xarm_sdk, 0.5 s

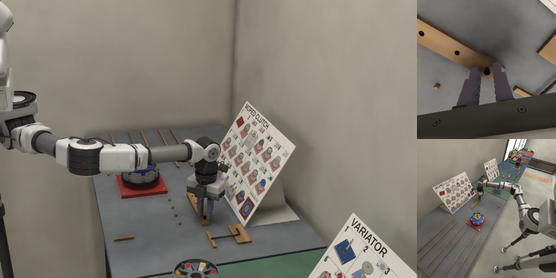R 778 -258 30, -1 0 -100, 70 -72 0, 20. Base. Camera 347 -1602 903, 28 87 -40, 95 -30 3
arm.set_servo_cartesian([777.6, -257.8, 29.6, -179.9, 0.4, 44.3])
arm.set_gripper_position(153)
base.move(0.0, 0.0, 0.0)

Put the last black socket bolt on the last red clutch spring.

arm.set_servo_cartesian([777.2, -257.8, 28.0, -180.0, 0.4, 44.3])
arm.set_gripper_position(47)
base.move(0.2, 0.0, 0.0)
